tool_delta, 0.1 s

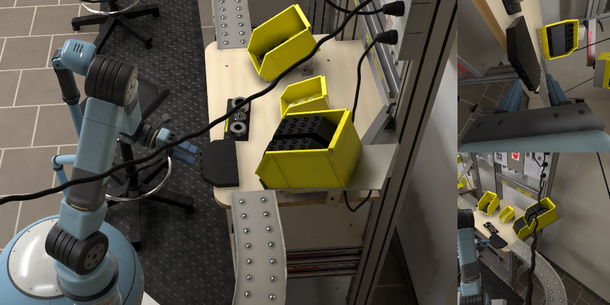R -142 1539 1352, 91 24 -33, 21 -97 -11, 50. Camera 1579, -1 75 66, 100 1 0

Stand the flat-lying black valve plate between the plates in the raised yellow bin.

R499489506496498491500
